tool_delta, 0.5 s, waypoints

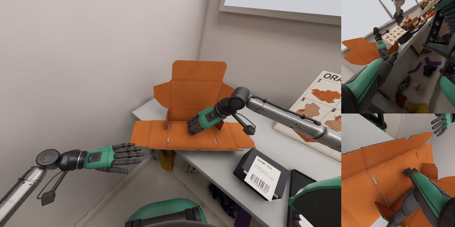R 189 442 328, 28 85 45, -87 42 -25, 96, tips 15 -37 105, 21 130 107, 4 130 108, -13 131 104, -31 125 84. L -177 488 149, 47 88 8, -86 48 -16, 28, tips 56 -104 74, 26 -141 100, 5 -153 102, -18 -145 97, -40 -122 85. Base. Head -9 40. Camera 1279, 2 74 67, 100 -2 0

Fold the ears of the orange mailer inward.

R505502513504501497500t499503502i510498503m500500501r500500500l500501499 L515476536470482508501t500500500i500498497m500499499r500500500 B500500500
